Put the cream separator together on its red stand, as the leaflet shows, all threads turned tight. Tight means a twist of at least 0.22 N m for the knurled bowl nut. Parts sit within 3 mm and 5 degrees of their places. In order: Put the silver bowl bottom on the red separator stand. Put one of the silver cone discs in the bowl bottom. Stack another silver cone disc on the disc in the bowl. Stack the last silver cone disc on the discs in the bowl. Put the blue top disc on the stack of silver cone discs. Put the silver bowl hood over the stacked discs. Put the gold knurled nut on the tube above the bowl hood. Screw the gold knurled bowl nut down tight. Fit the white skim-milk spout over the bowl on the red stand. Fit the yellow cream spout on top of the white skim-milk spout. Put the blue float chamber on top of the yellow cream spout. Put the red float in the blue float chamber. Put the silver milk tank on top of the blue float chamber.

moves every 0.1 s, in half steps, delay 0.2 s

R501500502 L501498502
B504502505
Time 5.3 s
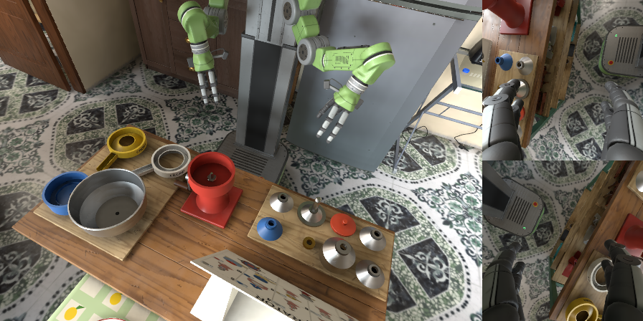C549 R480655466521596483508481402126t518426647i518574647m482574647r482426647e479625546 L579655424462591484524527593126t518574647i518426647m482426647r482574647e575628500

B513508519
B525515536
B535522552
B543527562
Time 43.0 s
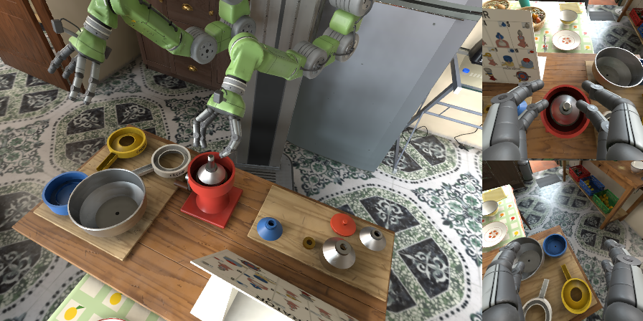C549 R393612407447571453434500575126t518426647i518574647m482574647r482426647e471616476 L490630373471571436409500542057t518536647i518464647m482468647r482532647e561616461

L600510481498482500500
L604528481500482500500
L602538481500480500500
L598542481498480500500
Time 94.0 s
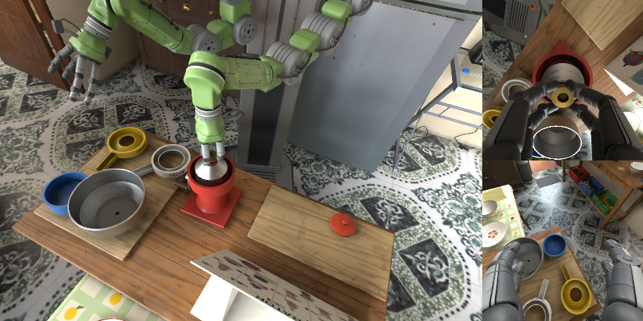C549 R393612407447570453434500575126t518426647i518574647m482574647r482426647e472614477 L487643376501600500518500402007t520511645i518488645m482488645r482513645e537602431

L504494502500614500500t498487493i500522488m500521489r500479489
L504494502500614500500t499488494i500520490m500519490r500481490
L504494502500606500500t499489495i500519491m500518491r500482491
L504494502500568500500t499487493i500522488m500521489r500479489
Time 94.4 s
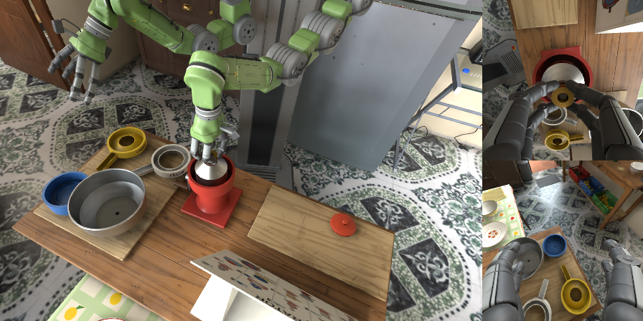C549 R393612407447570453434500575126t518426647i518574647m482574647r482426647e472614477 L487643376500600500439500421007t520511645i518488645m482488645r482513645e537603430

L504494502500526502500t498485492i500525486m500524487r500476487
Lt498484491i500526485m500525486r500474486
L502492504498500500500
Li500526486
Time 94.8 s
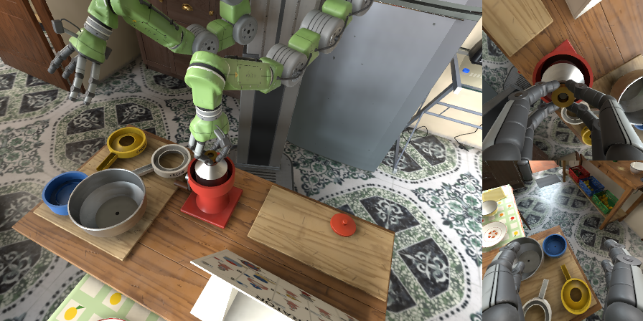C549 R393612407447570453434500575126t518426647i518574647m482574647r482426647e472614477 L487643376500600500413500451007t520511645i518488645m482488645r482513645e537604430

Lt499488494i500520490m500519490r500480490
L504494502t500496498i500507497m500507497r500493497
L504494502500498500500t500501500i500499500m500499500r500501500
L504496504500496500500t500501500i500499500m500499500r500501500
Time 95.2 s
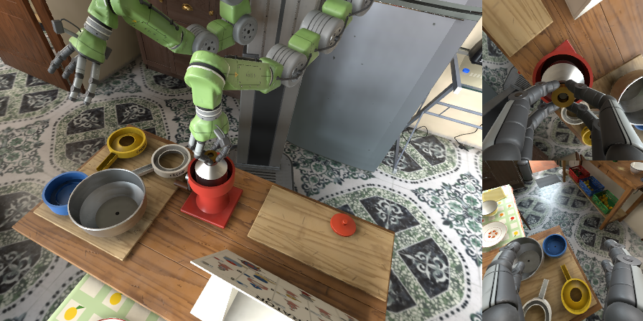C549 R393612407447570453434500575126t518426647i518574647m482574647r482426647e472614477 L487643376500600500413500451007t520511644i518488645m482488645r482513645e537604430

L504496504500488500500t499501500i500499500m500499500r500501500
L504496504500452500500t499502500i500499500m500499500r500502500
L502498502500412500500t499506500i500494500m500494500r500506500
L502498504500390500500t499509501i500492501m500492501r500509501
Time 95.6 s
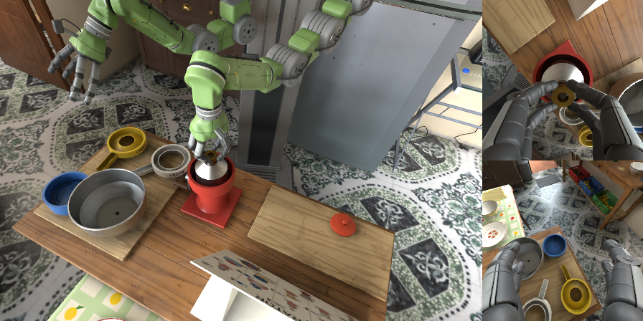C549 R393612407447570453434500575126t518426647i518574647m482574647r482426647e472614477 L487643376500600500417500444012t520514645i518485645m482485645r482515645e537604430

Re498498498 L504498504500386500500t499509501i500491501m500491501r500509501e498502498
L504500504500388500500t499505501i500495501m500495501r500504501
L504498504500388500500
L504500504500386500500
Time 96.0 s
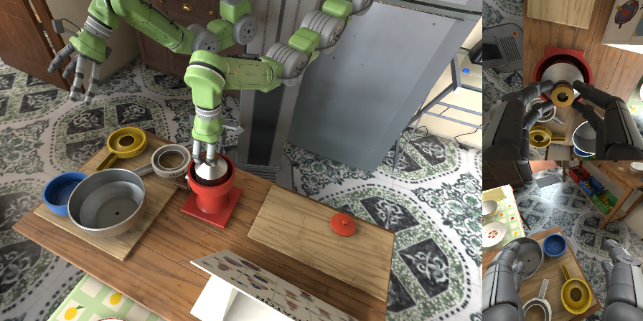C549 R393612407447570453434500575126t518426647i518574647m482574647r482426647e472614477 L487642376500600500481500402030t519523646i518477646m482477646r482524646e537603430

L504498504500386500500r500499500
L504498504500386500500
L504498504500386500500
L502498502500386500500
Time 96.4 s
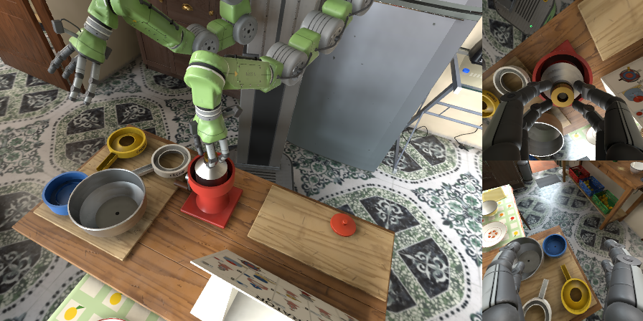C549 R393612407447570453434500575126t518426647i518574647m482574647r482426647e472614478 L487642376500600500560500420032t519524646i518476647m482476647r482524646e537603430

L504498502500388500500
L504498502500388500500
L504498504500386500500e500490500
L502498504500386500500
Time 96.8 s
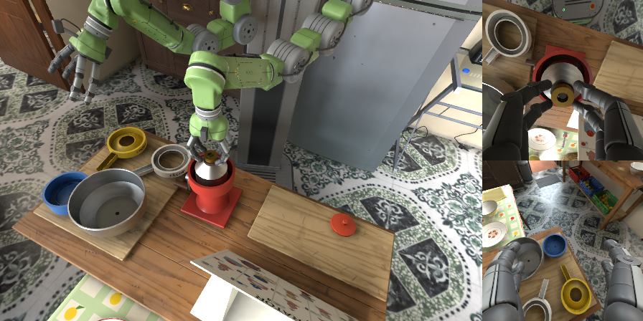C549 R393612407447570453434500575126t518426647i518574647m482574647r482426647e472614478 L487643376500600500598500480032t519524646i518476647m482476647r482524646e538600431

L502496502500388500500
L504498502500388500500e502490500
L504498504498386500500
L504498504498386500500
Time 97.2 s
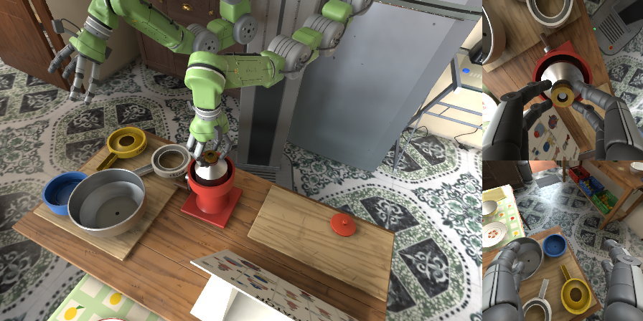C549 R393612407447570453434500575126t518426647i518574647m482574647r482426647e473614478 L487642376500600501575499567032t519524646i518476647m482476647r482524646e538598431

L502498504500386502500
L504498502500388502500e500488500
L504498502500388500500
L502498502500386500500
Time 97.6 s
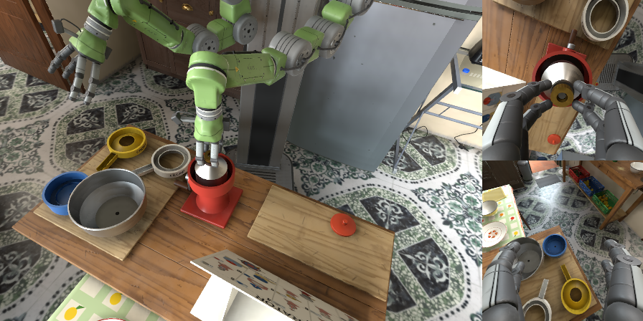C549 R393612407447570453434500575126t518426647i518574647m482574647r482426647e472614478 L487643376499600501500499600032t519524646i518476647m482476647r482524646e539596432

L502498504500386500500
L504498504498388500500e500486500
L504498504498396500500
L502498502500434500500
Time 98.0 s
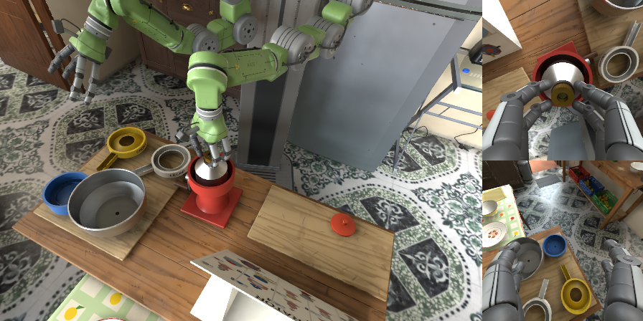C549 R393612407447570453434500575126t518426647i518574647m482574647r482426647e472614478 L487642376499600500426499568032t519524646i518476647m482476647r482524646e539592432

L502496502500474500500
hold
hold
Lt500498500i500503500m500503500r500498500
